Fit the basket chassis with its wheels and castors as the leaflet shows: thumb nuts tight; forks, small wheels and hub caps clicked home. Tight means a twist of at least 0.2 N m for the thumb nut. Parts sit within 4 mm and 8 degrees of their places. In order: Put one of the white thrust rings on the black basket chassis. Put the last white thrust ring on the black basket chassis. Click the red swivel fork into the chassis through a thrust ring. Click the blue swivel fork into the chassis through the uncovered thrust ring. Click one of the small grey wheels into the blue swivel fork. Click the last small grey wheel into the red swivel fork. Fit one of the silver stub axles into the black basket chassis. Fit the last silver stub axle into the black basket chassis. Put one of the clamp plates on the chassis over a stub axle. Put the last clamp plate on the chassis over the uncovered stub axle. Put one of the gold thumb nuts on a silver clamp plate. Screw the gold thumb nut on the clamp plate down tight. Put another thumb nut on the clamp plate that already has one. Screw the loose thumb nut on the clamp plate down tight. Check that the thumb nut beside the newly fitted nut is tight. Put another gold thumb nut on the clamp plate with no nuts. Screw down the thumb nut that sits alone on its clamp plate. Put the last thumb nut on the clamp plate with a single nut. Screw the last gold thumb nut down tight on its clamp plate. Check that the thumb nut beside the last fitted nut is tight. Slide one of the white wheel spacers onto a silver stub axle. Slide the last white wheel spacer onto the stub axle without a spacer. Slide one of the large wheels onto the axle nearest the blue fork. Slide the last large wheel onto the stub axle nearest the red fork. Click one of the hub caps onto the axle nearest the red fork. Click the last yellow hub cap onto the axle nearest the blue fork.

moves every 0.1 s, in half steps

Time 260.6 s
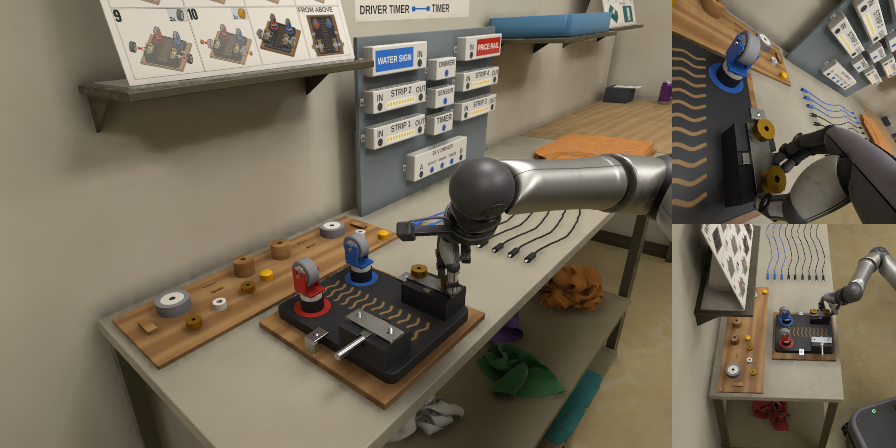C524 R538587397500600500508500600033t513516605i520562606m505562605r491535549e608554393

Rr501499505
R499500498500492500500
R498500497500456500500r500499504
R497500495498416501500r500500502
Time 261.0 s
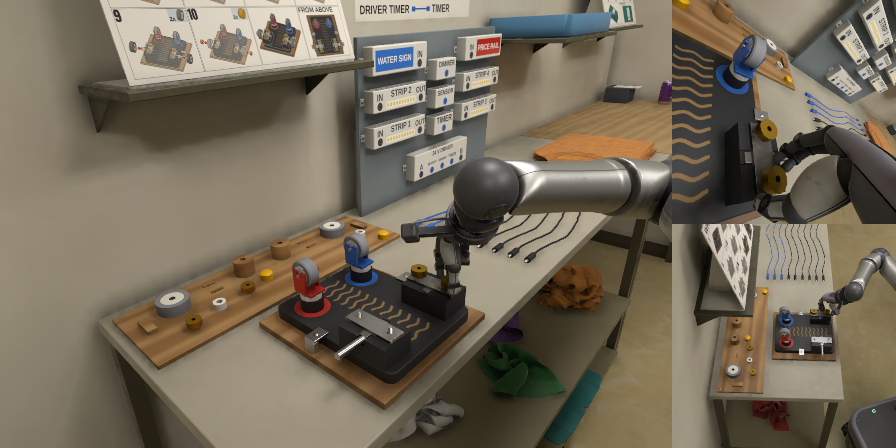C524 R538587396500600500502500600035t513516605i520563606m505563605r492534554e610555392

R498500494500384500500
R499500496500368500500e574620428
R501498497503360501500
R502498499503358501500
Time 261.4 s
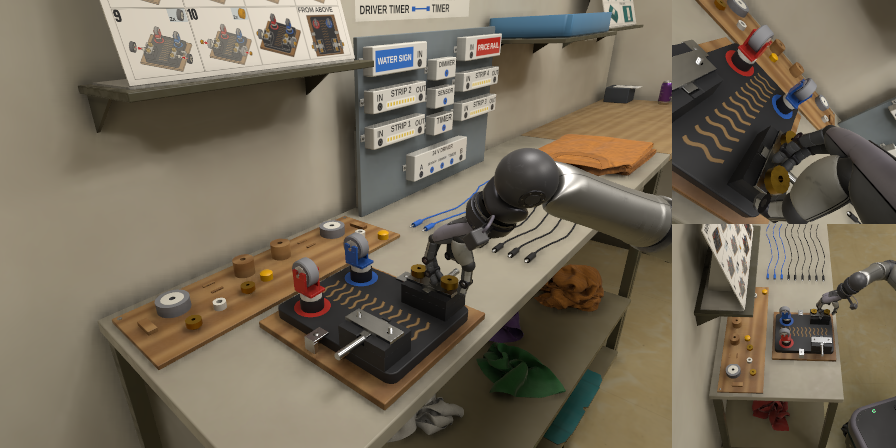C524 R538588396502600498434502575035t513516605i520563606m505563605r492534555e621572383

R503498501502358503500
R503498501502358503500e507530478
R501498502501358504500
R498496501501356504500
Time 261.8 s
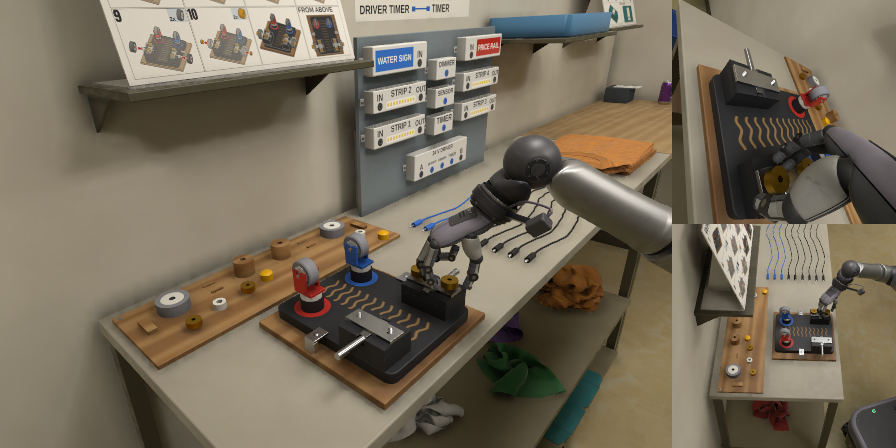C524 R538588396502600499400502508035t513516605i520563606m505563605r492534555e624578378

R498498501499356503500e467468540
R500496500499356503500
R500498500499356503500
R500496500499356503500
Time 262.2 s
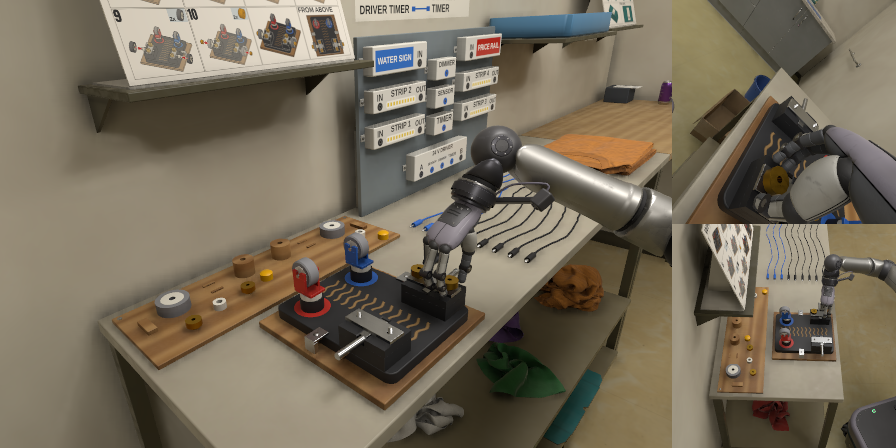C524 R539588396502600500423501436035t513516605i520563606m505563605r492534555e618571385

R500496500499358503500
R498496501498358501500
R498498501498358501500
R498498501498358501500
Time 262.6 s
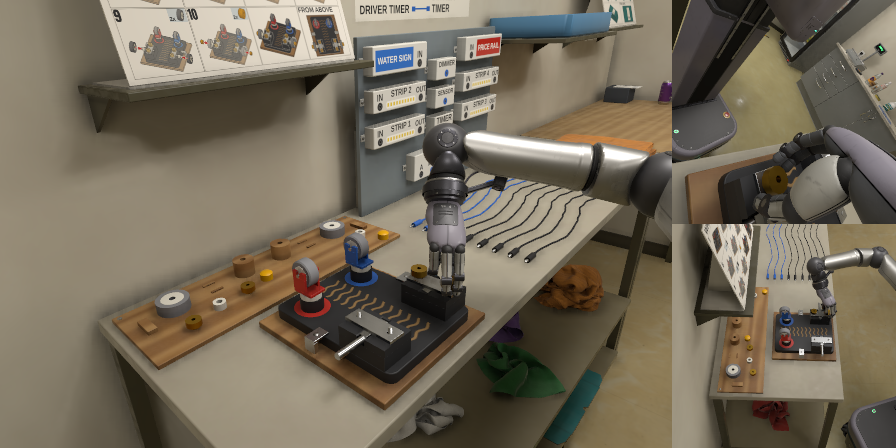C524 R539588396501600501489501401035t513516605i520563606m505563605r492534555e607553393

R498498501498358501500
R497498499498366501500
R497498499497400499500
hold
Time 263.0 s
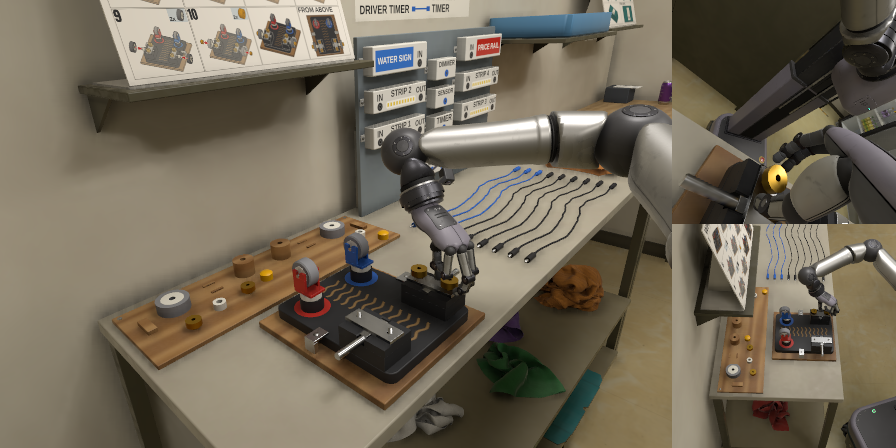C524 R538587397500600500553500415035t513516605i520563606m505563605r492534555e594538395

R499498498
hold
hold
hold
R501498497503498501500
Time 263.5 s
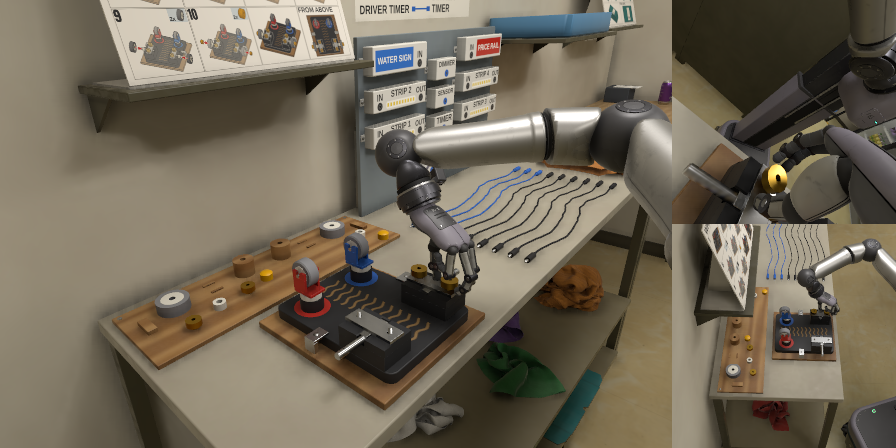C524 R538587397501600499558499418035t513516605i520563606m505563605r492534555e592536395

Rt500505500i500495500m500496500
Ri500494500
R501498497501500502500t500505500i500494500m500495500
Rt500505500i500494500m500495500
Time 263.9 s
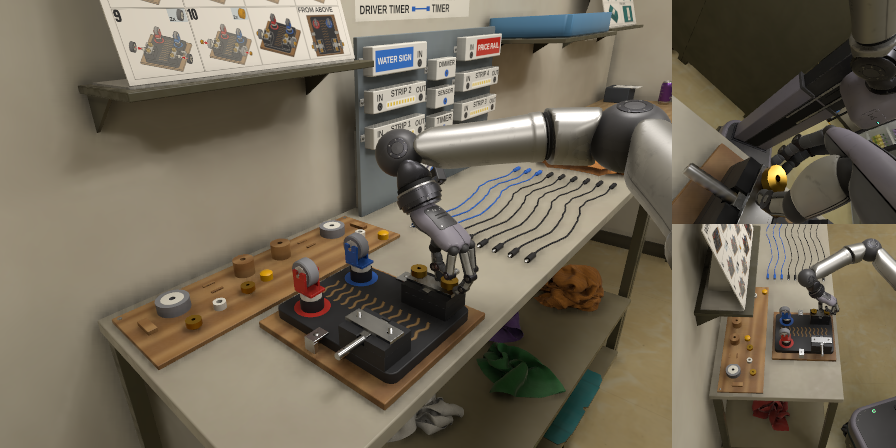C524 R538587397500600500559500419025t513521605i520557606m505559605r492534555e592536395

Rt500504500i500496500m500496500
Rt500503499i500498499m500499500
Rt502518494i499491497m500494497r500500498
Rt503530487i498485494m500487494
R501498497500508500500t504532485i497484494m499486494r500500497
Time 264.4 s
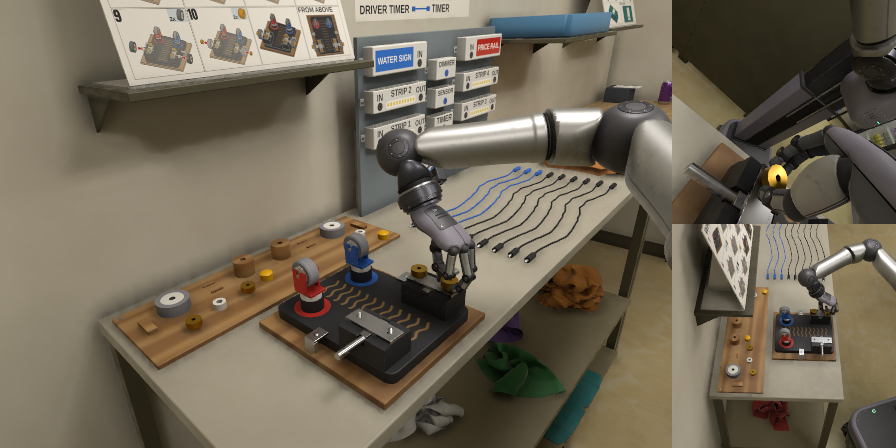C524 R538587397500600501558501419018t513524604i520554605m505555604r492534554e592537395

R501496497500544500500t503531486i497483494m499485494
R502496496500586500500m499486494r500500498
R501496494500620500500t502528487i498484494r500500498
R501496494498636501500t502524491i498487496m500489496r500500498
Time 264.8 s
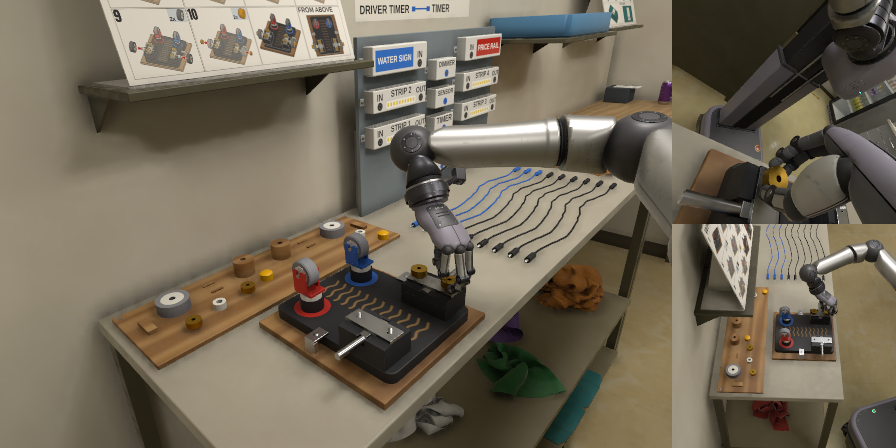C524 R539587397500600501527501404017t512525604i520552605m505555604r492534551e599542395

R498498494498642501500t503520493i498491497m500492497r500500498
R498498494498644501500t504516495i498493498m500493498r500500498e585634461
R497498495498646501500t504512497i498495498m500495498r500500498
R498498497498648501500t503509498i499496499m500497499r500501498
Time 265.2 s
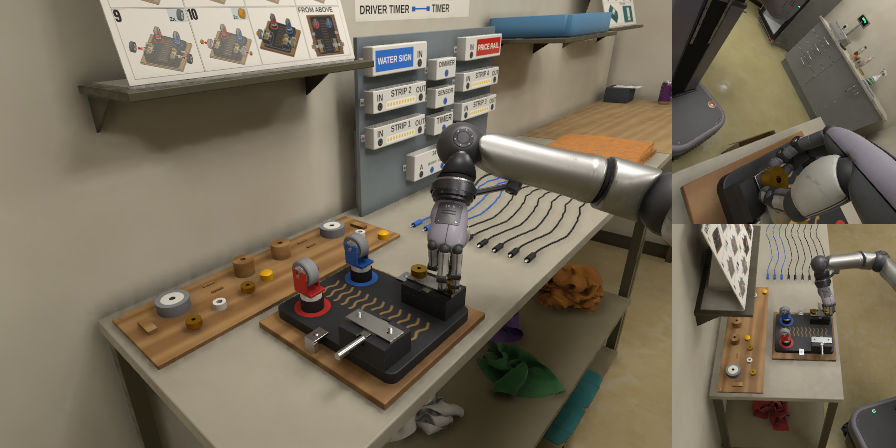C524 R539587396500600501453501412018t512523604i520553605m505555605r492534549e612561391

R498498497498648501500t502508498i499497499m500498499
R498498497499648503500t502510498m500497499
R498496497499646503500t502513496i499495498m500495498r499501499
R498496497498642504500t503517495i499492498m500493498e541540453
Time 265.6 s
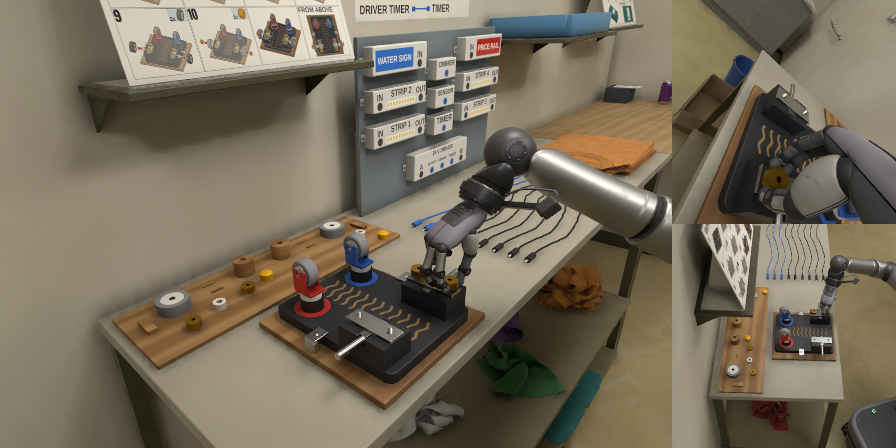C524 R538587396501600501407501462019t512523604i520553605m505555605r492535548e622574381

R496496498498618504500t503518494i499492497m500492497
R497496499498592504500t504523491i498489496m500489495
R497496499499572503500t506534483i497483493m499483492
R499496498501562502500t507537480i497481492m499481491
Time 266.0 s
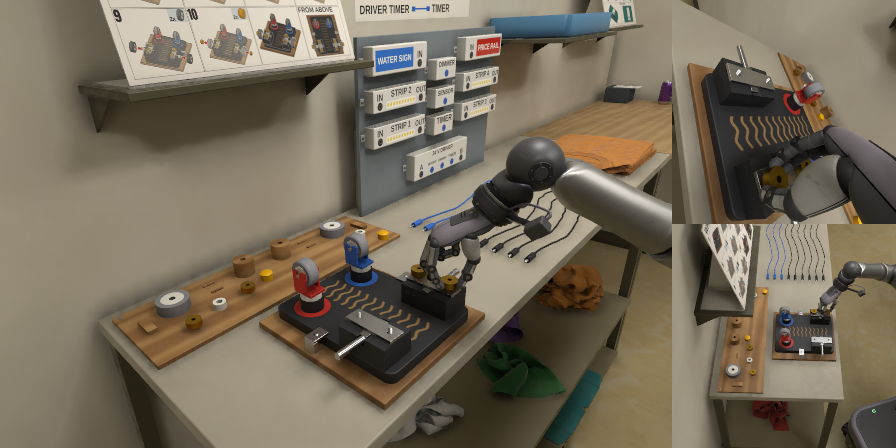C524 R538587396500600500403500523017t512525604i520553605m505555605r491536547e626577377

R497496499501558502500t507538479i497480491m499480490
R497496499500556500500m499479490
R498496501500556500500i497481492m498479489
R499496503500556500500t512538478r500501500e487486516
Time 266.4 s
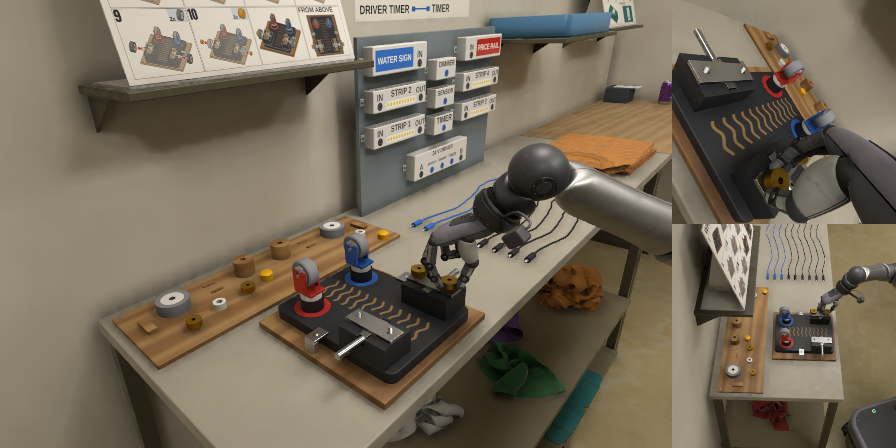C524 R538587395500600500416500555015t506526603i519550604m507556605r491536547e626575378

R499496503500556500500
R501496502500556500500t515538478i497485493m498478488
R502496503500556500500
R501496502500556500500t518538478m497477488
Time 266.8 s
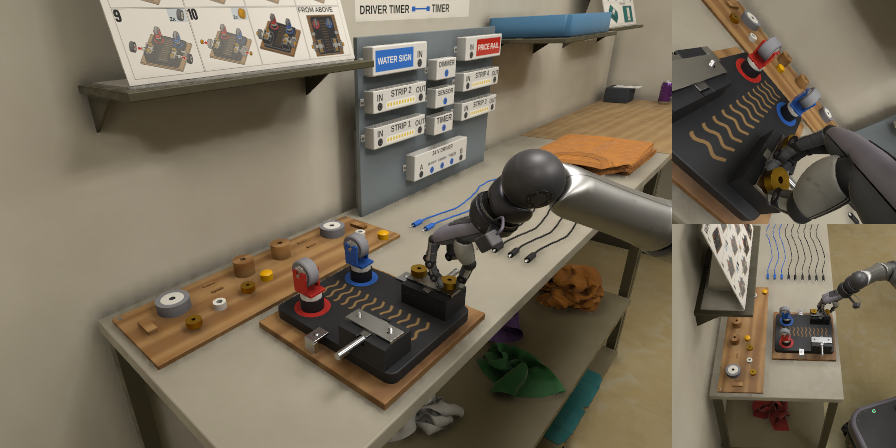C524 R538587396500600500436500577013t504527603i523547604m510556605r491537547e623572381

R499496503502556499500m494476487
R499496503502558499500
R501496502500558500500t520538477
R500496500500558500500
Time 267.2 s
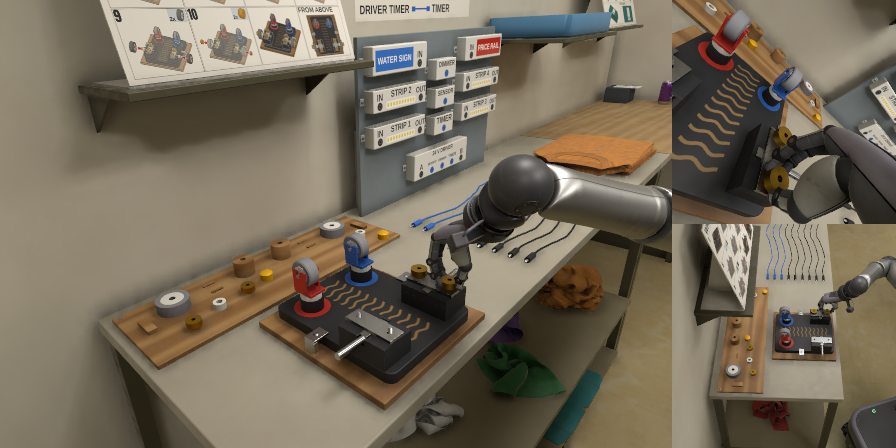C524 R538588396499600500461499592012t504528603i524547604m506556605r491537547e619566386

R498496501500558500500t521537477i493486493
R498496501500558500500
R499496503500558500500t522537477i494484492
R504496502499554498500
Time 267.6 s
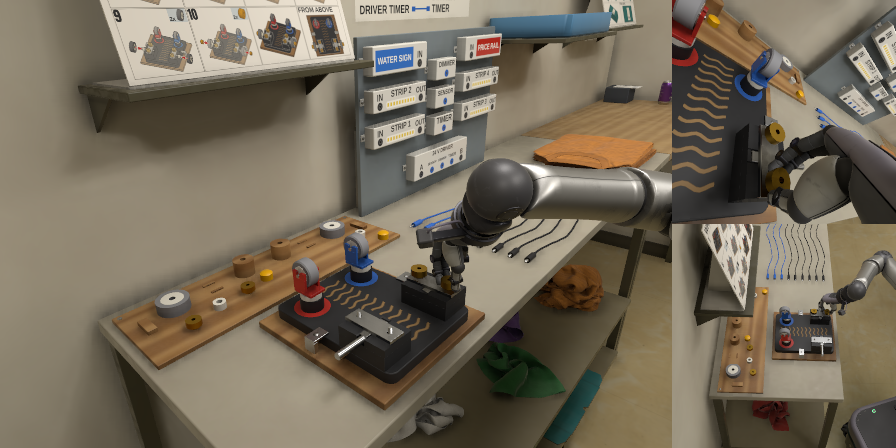C524 R537588396499600501489499599014t504527603i519549604m505556605r491537547e613558391

R506496501501540497500
R506496501501526497500
hold
hold
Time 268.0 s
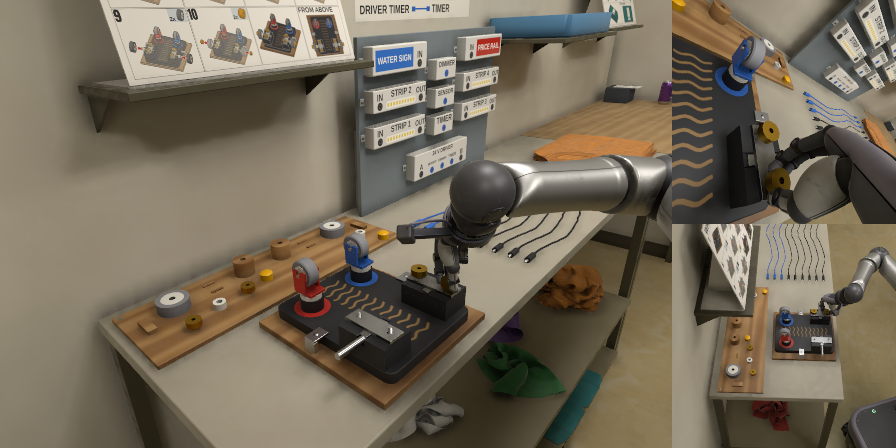C524 R537587396499600501506499600014t504527603i519549604m505556605r491537547e609553393

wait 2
Rt517532484i498487494m500482491
Rt507511498i499496499m500493498
Rt500499500i500501500m500501500
R504496499t500498500i499502500m499502500
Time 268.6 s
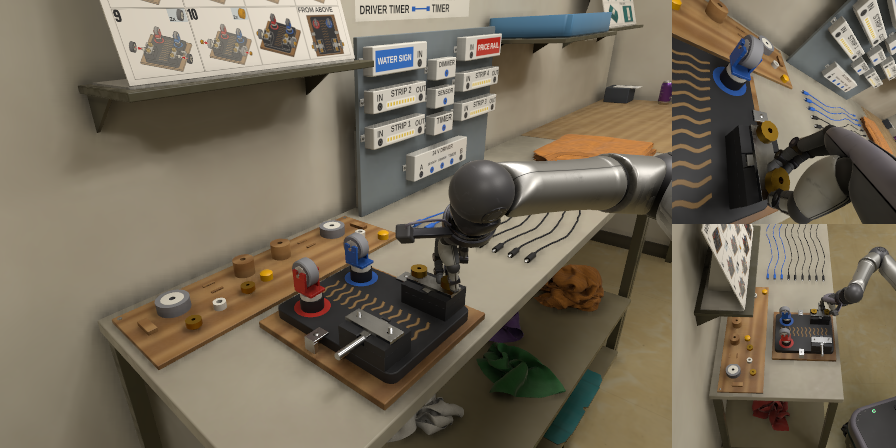C524 R537587396499600501507499600016t502525603i520549605m505557605r491537547e608553393

Rt501497500i499504500m500503500
Rt502497500i499505500m500504500
Rt506490501i499512501m500508500r500499504
Rt508491501i499512500m501505500r501497505
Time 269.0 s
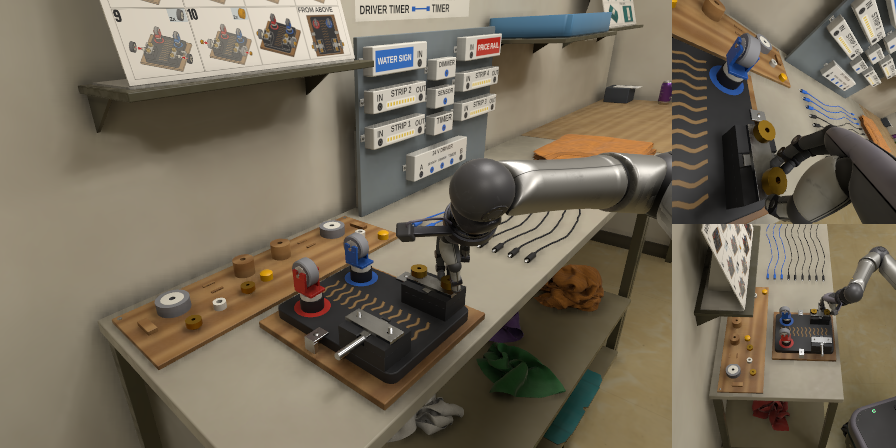C524 R538587397500600501508499600027t504520603i519556605m505562605r491536548e608553393

Rt507495501i500509500m501501500r501498505
Ri501502500m501498500r500499504
R499500498500492500500t502501500m500498500r500500504
R501500497499454498500
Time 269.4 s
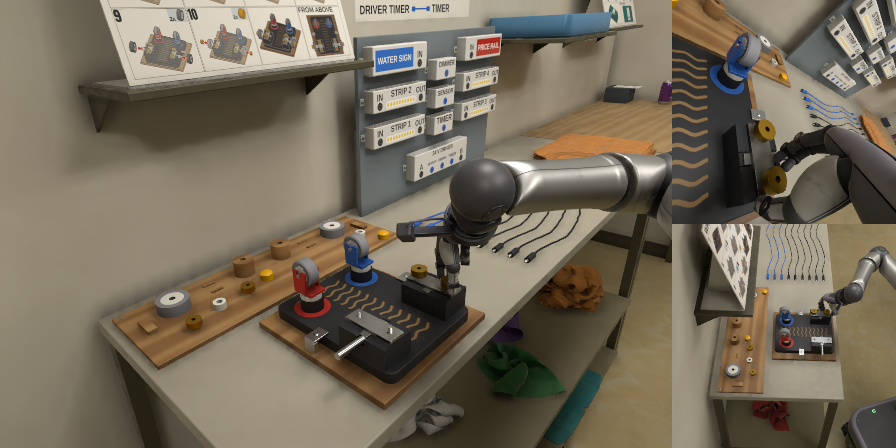C524 R538587396500600501508499600036t511515604i520564605m506564605r492534553e608553393

R499500496499410498500t501501500
R502498496500376500500
R502498496501360502500
R503498498503354501500
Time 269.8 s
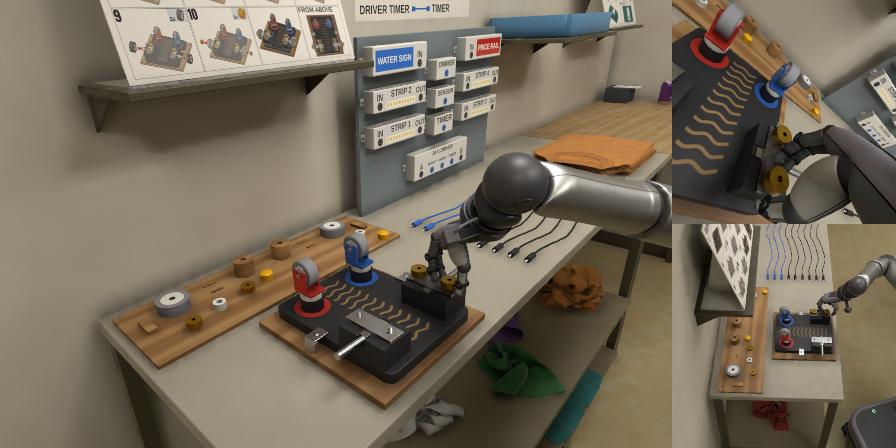C524 R538587396500600498454502589035t512516604i520563605m505563605r492534555e620568385

R502498499506350501500e545576438
R501498502504350502500
R501496502502356503500
R501496502502394503500
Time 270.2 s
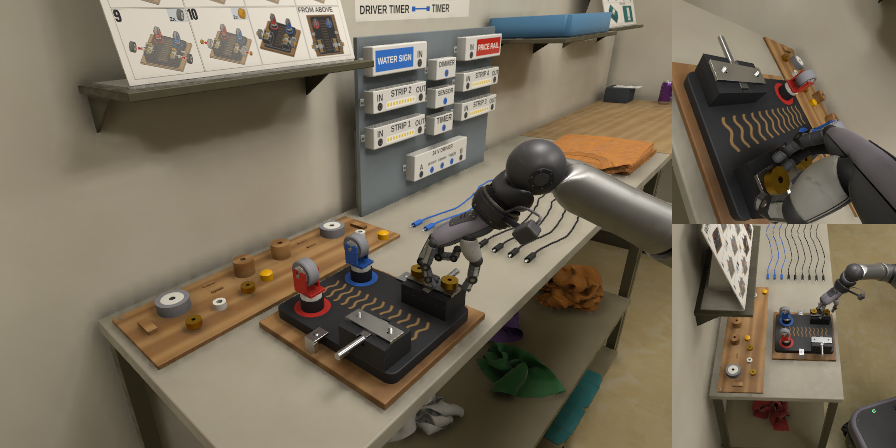C524 R538588396502600499404502529035t512516604i520563605m505563605r492534555e625576378

R500496500502438503500
R499496498502472503500
hold
hold
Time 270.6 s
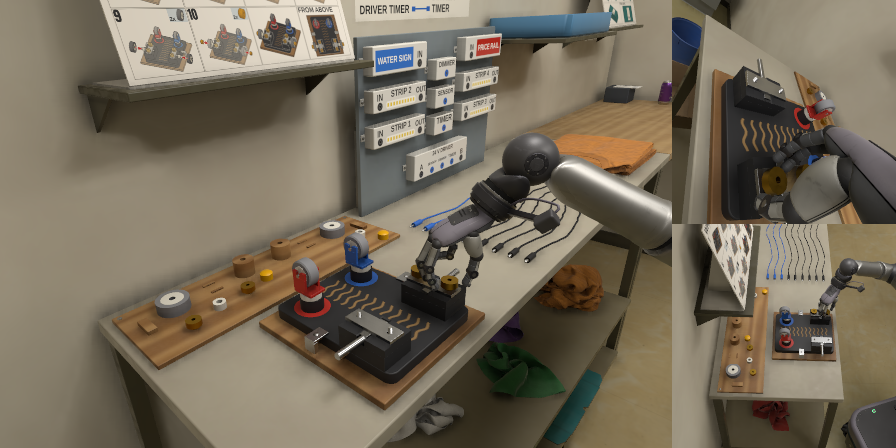C524 R538587396500600501400500503035t512516604i520563605m505563605r492534555e625576378

hold
hold
R497500499499502498500
Rt500503500i500496500m500496500
Rt500504500i500495500m500495500
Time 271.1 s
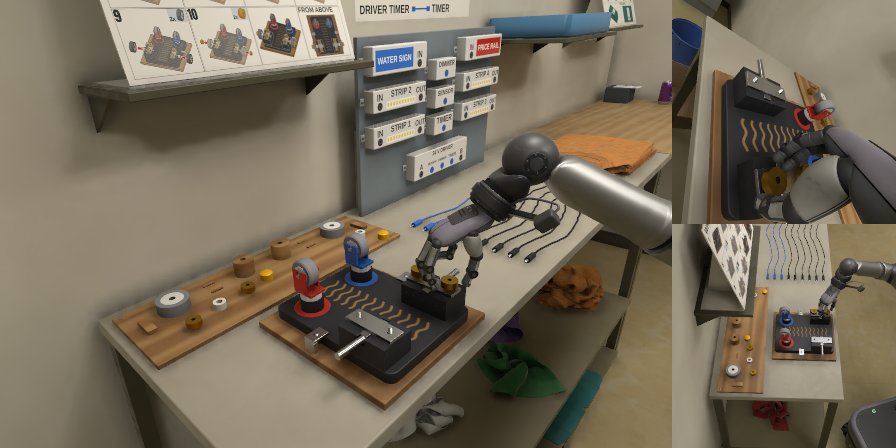C524 R538587396500600500400500503033t512517604i520562605m505562605r492534555e625576379

R497500499i500495500m500495500
Rt500504500i500495500m500495500
Ri500495500m500495500
Rt500503500
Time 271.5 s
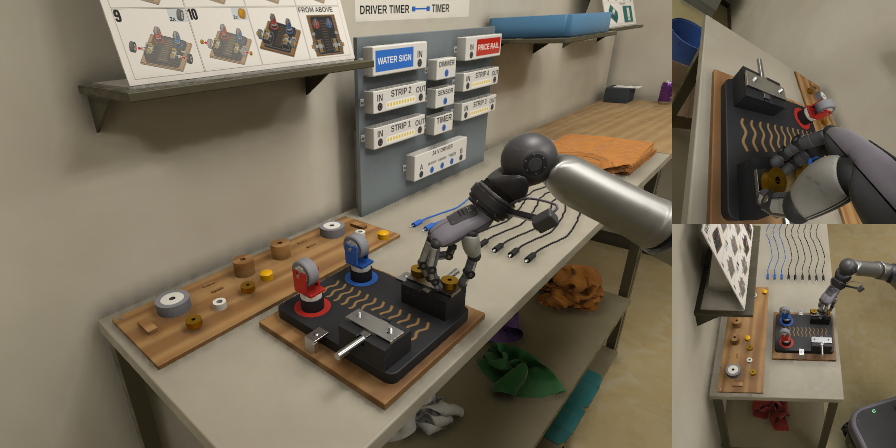C524 R538587396500600500400500503023t512521604i520555605m505556605r492534555e625576379

Rt501505499i499497499m500497499
Rt502521493i498490496m500490495r500500498
R499500498500502500500t504534484i497484493m499484491
R499500498500516500500t504532485i498485494m499484492r500500497
R497498499500532500500t502525490i499488496m499487495e501508494
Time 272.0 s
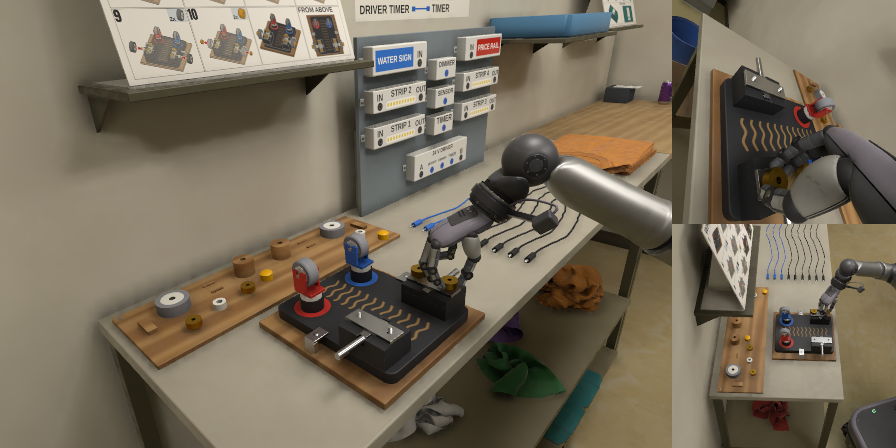C524 R538587396500600500400500507016t513524603i519552604m505554604r492534553e625576378

R497498499500546500500t503529487i499486495m500485493r500500498
R497498499500552500500t502526489i498488496m500486494r500500498
R497498499500554500500t504528488i498488496m500484493r500500498
R498498501500554500500t505526489i498490496m499485493r500500498
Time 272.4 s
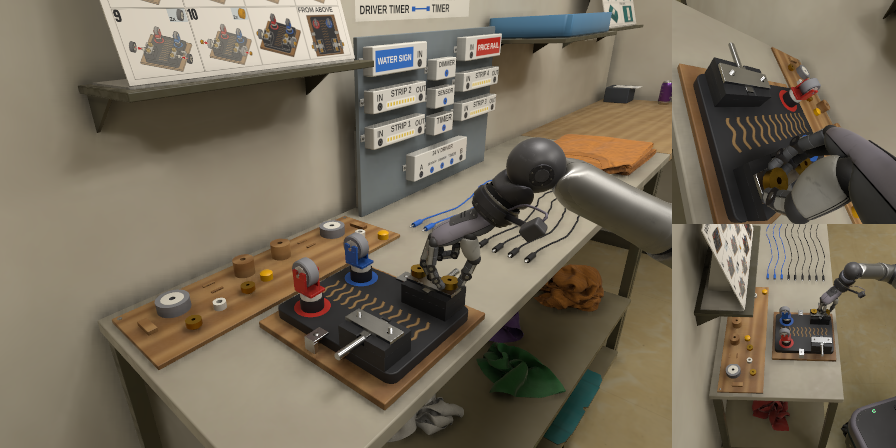C524 R538587396500600500404500530016t509524603i520550604m506555605r492534551e625577378

R498498501502554499500t508530486i498488495m498483492r500500498
R498500501502556499500t509534483i497487494m497480490r500501498
R497498502502556499500t511536481i497485494m498478489r500501498
R498498504500556500500t513536480i497487494m498478488
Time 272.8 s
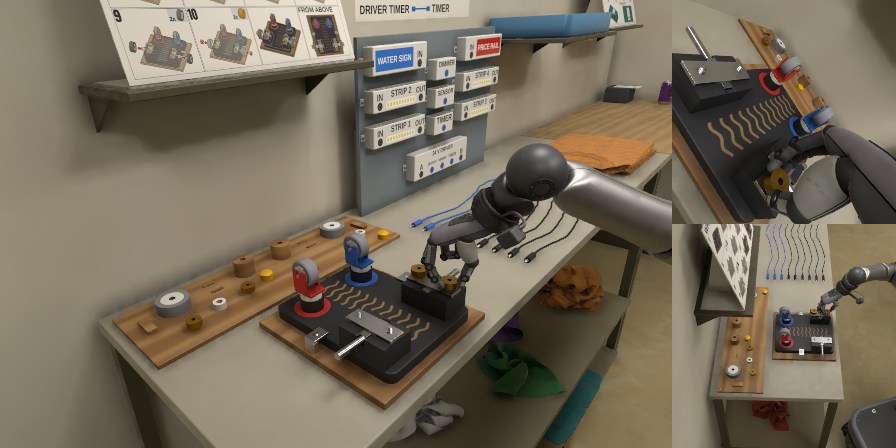C524 R537587395501600500419500559014t504525603i521547603m506556605r492535548e625575379

R499498503500556500500t515536480r500501499
R499498503500556500500t517537480i496490495
R498498501502556499500i495488494
R499498503502558499500
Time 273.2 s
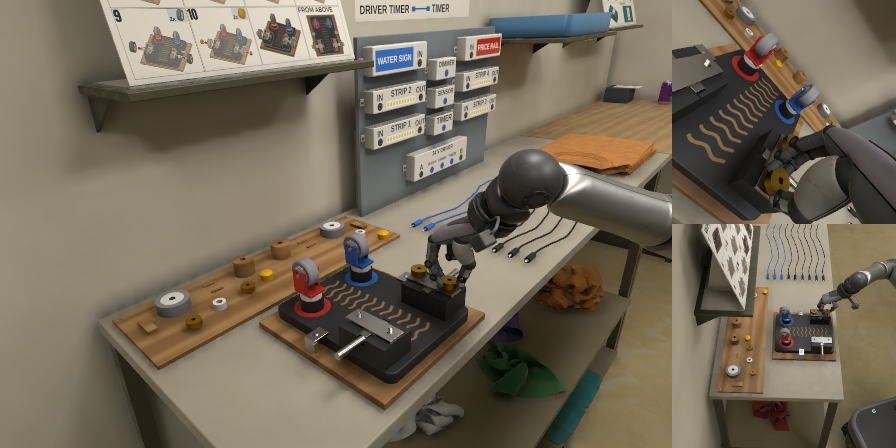C524 R537588395500600500439500579012t501527602i520547603m504555605r492536547e623571382

R499498503502558499500t520535480m500477488
R502498506500558500500t523535480
R503496505500558500500t525535480
R503496505500558500500t527535480m498476487
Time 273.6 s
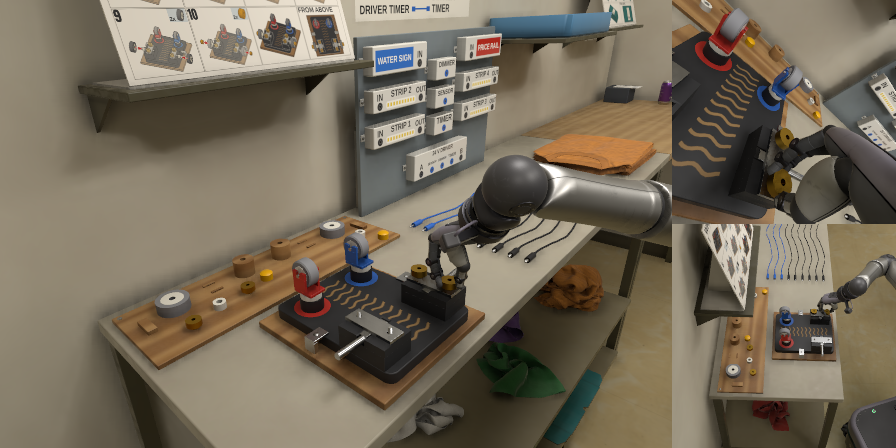C524 R537588396500600500461500592010t497528601i519545603m507556605r492536547e618565387

R505496504502558499500
R505496504501560497500
R507496503501560497500
R506496501501556497500
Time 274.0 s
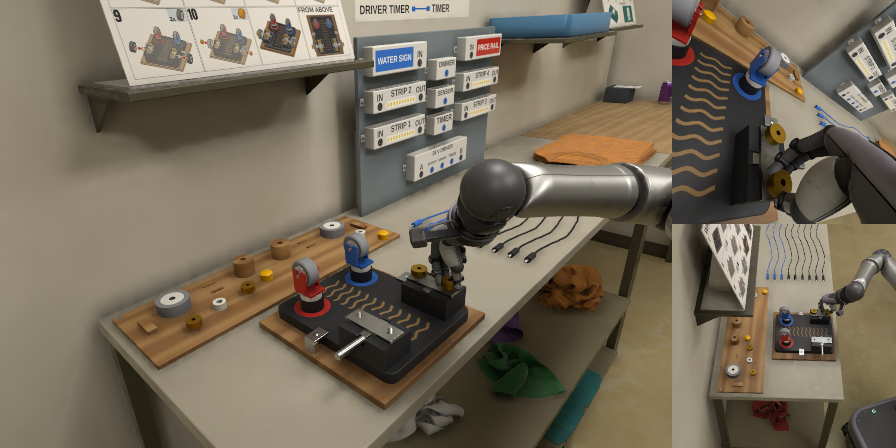C524 R536588396500600500493500600010t497528601i519545603m504555605r492536547e612557391

R506496501501542497500
hold
R507494500499516498500
hold
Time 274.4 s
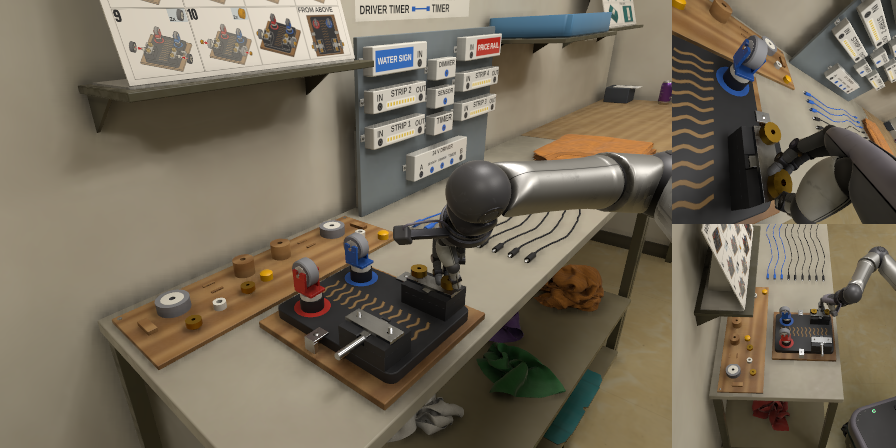C524 R536588396500600500505500600010t496528600i519544602m504555605r492536547e608553393

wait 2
Rt522530487i498493497m500481491
Rt509510499i499498499m500493498
Rt500499500i500501500m500501500
Rt501497500i500503500m500502500
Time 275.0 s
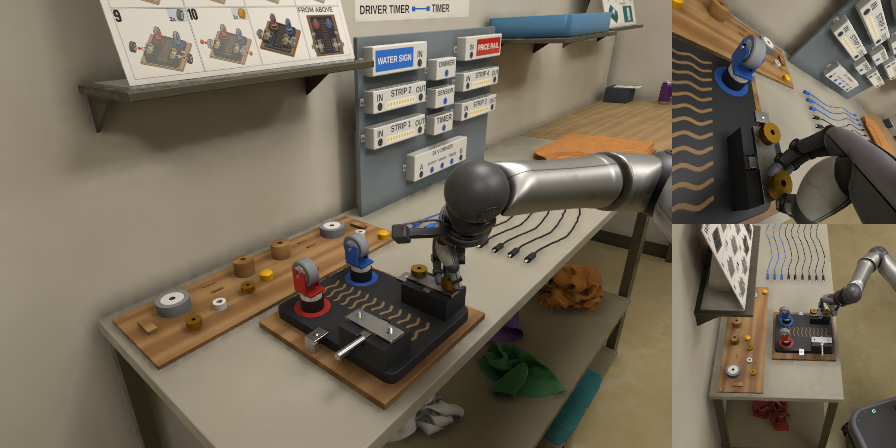C524 R536588396500600500507500600011t494527600i519544603m504556605r492536547e608552393

Rt502496500i500505500m500503500
R509496499t502496500i500506500m500503499
Rt510489503i501516502m501509500r500499503
Rt512491504i501520503r500499504
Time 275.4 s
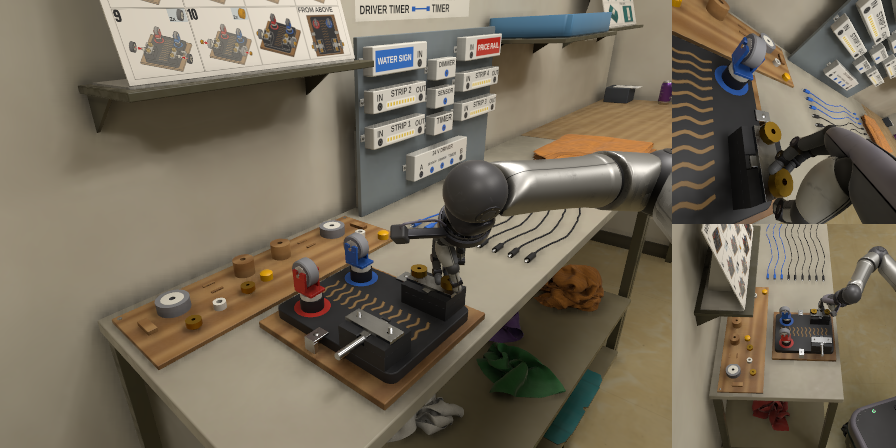C524 R536588396500600500508500600021t498521601i519548602m504562605r492536548e607552393

Rt512494503i501522503m501504500r500499504
Rt508499501i500508501m501498500r500499505
R498494497500498500500i500499500m500496500r500499504
R496478498500494500500t503500500
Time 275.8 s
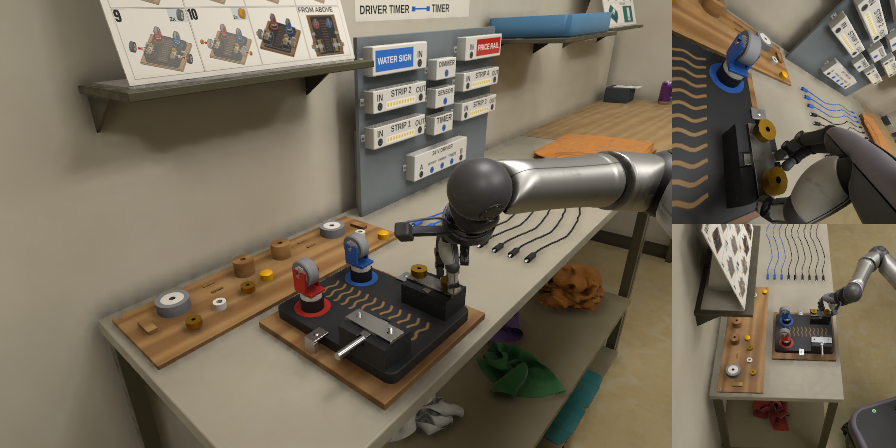C524 R537587397501600500508500600037t510516604i520566605m505564605r492534554e608552393

R496462501500486500500t502500501m500499500
R492460506500458500500r500500501
R485470513500428500500
R481484518500400500500
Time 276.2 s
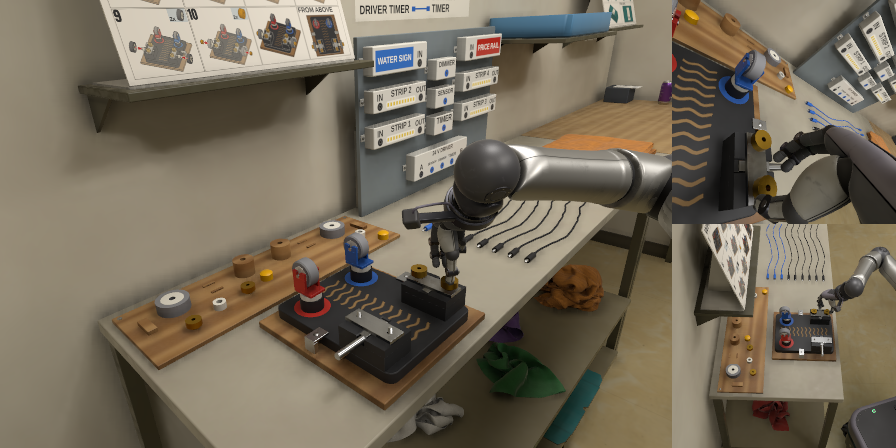C524 R536582397501600499491501600035t512516605i520563605m505563605r492534555e610555392

R477492523500384500500
R476496526501376502500e546578461
R475496527501372502500
R474498525502372503500
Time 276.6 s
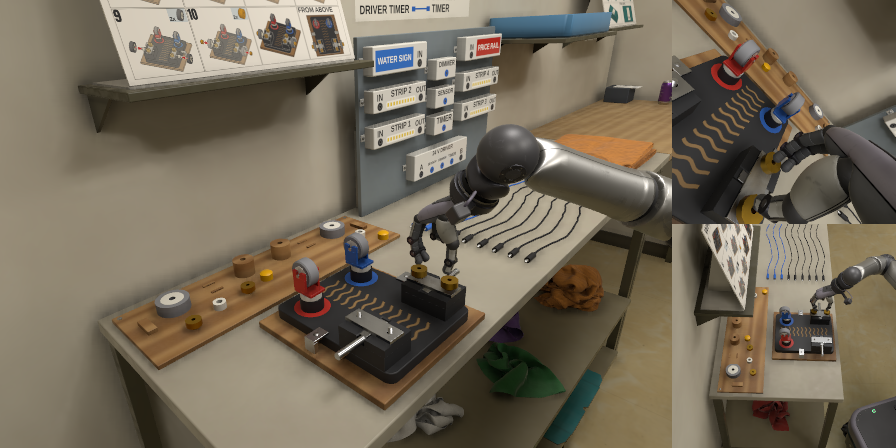C524 R533582401502600498433502574035t512516605i520563605m505563605r492534556e618566387

R474500525502374503500
R477508523502390503500
R481516518502410503500
R488528511502442503500
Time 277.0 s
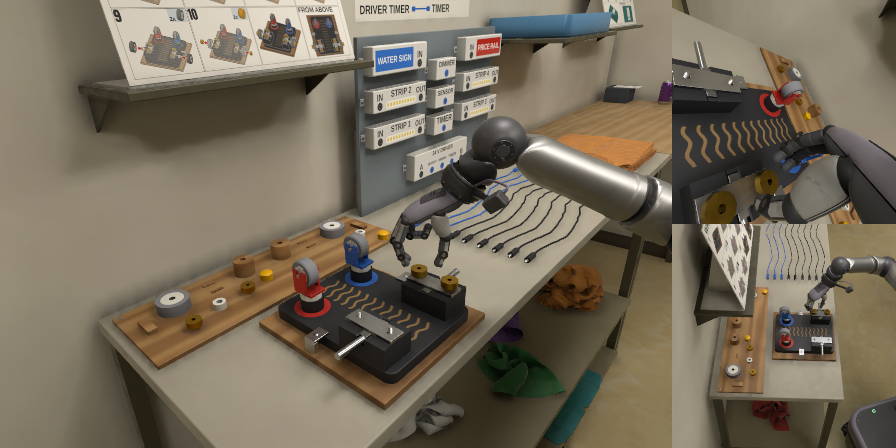C524 R529582404501600499404502527035t512516605i520563605m505563605r492534556e618567386

R493534505501468502500
R498528501
hold
hold
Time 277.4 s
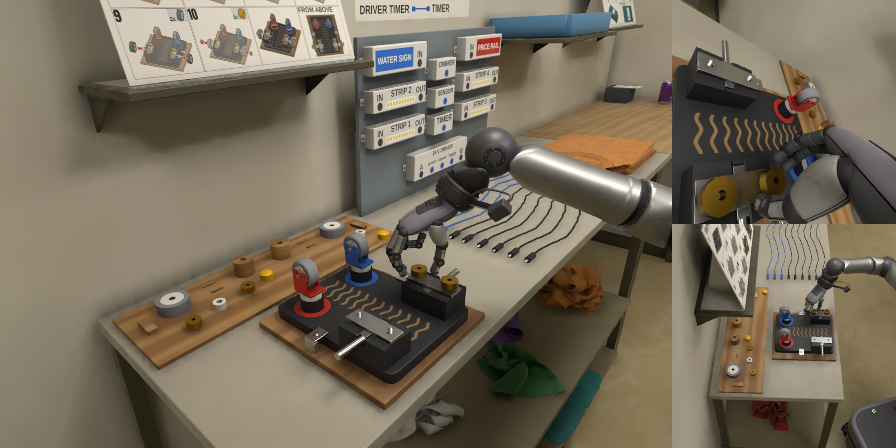C524 R528587406501600500400501508035t512516605i520563605m505563605r492534556e618568386

R499502498
hold
hold
R501498497
R501498497501500502500t500505500i500497500m500496500
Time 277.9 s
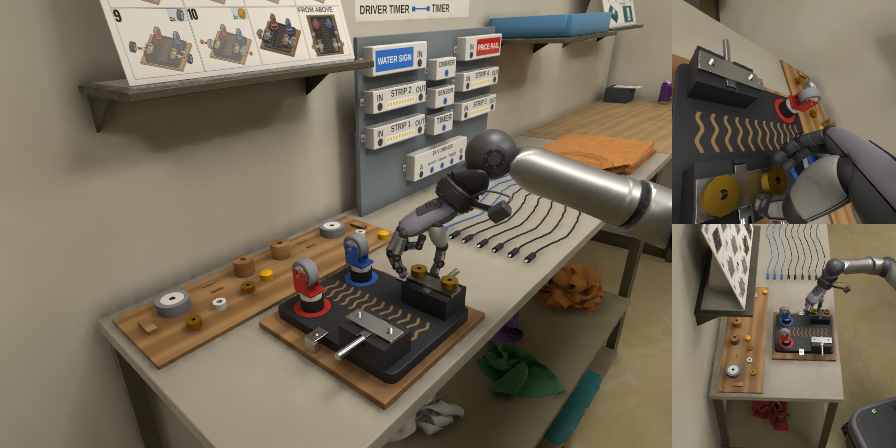C524 R528587405501600500400501508035t512516605i520563605m505563605r492534556e618568386

Ri500490500m500495500
Rt500506500
Rt500505500i500496500m500495500
R499498498t500505500i500498500m500495500
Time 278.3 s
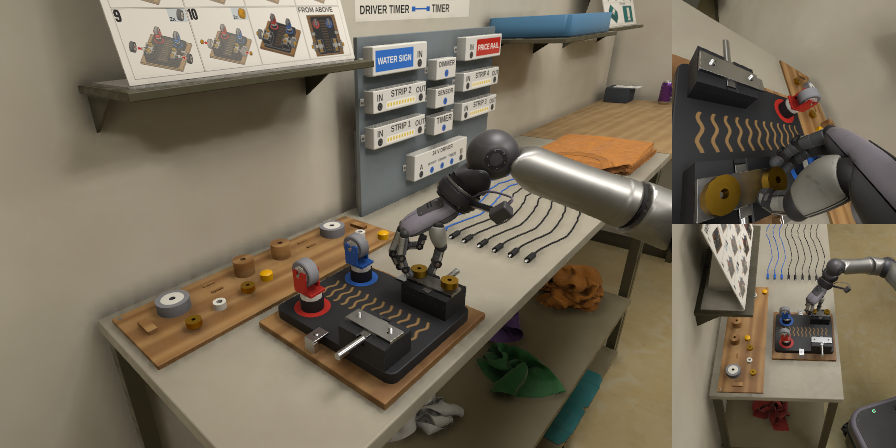C524 R528587405500600500400500508022t512522605i520555605m505557605r492534556e619568386

Rt501506498i499498499m500498499
Rt502519494i498491498m500493497r500500498
Rt503526490i498488496m499490495
R499498498500502500500t502523491i499489497r500500497
R497498499500514500500t502524490i499489496m500490496
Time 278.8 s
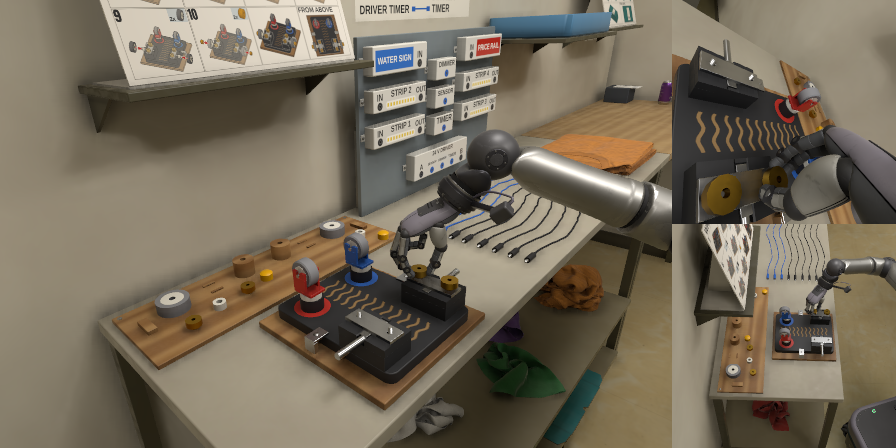C524 R529587405500600500400500508017t513525604i520553605m505555604r492534553e619568386

R497498499500530500500t503528487i498486495m500487495r500500498
R496498498500544500500t504535481i497482492m500483492r500500498e502508496
R497498499500550500500t505536480r500500498
R496498501500552500500t506538479i496480492m499480491r500500498
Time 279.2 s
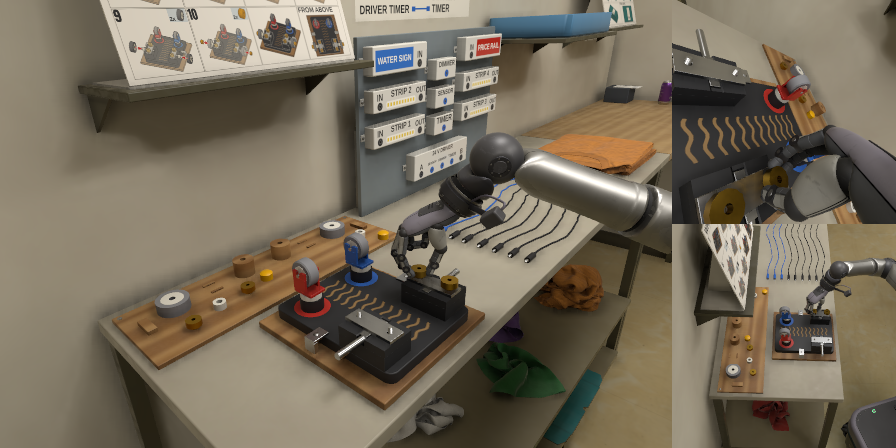C524 R529587405500600500405500530015t511526604i521551604m507556604r492534551e619569385

R496498501500554500500i496482492m498479490r500500498
R497498499500554500500t508538478r500500498
R497498499502554499500
R496496501501554502500t512539478i492487494m504482491r500501498
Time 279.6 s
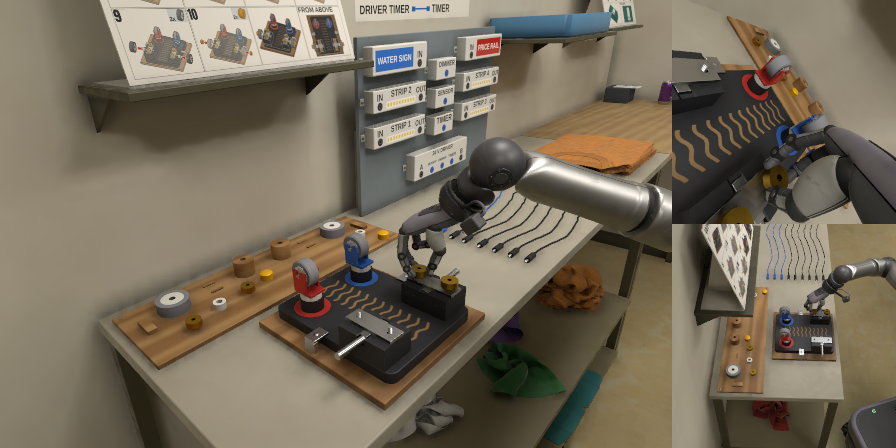C524 R529588405500600500417500556010t507527603i525547603m499552604r492534548e619568386

R494496499503554501500
R496496501501554502500i492485493
R498498504500554500500
R500498507500554500500t519537479m506479489r500501500
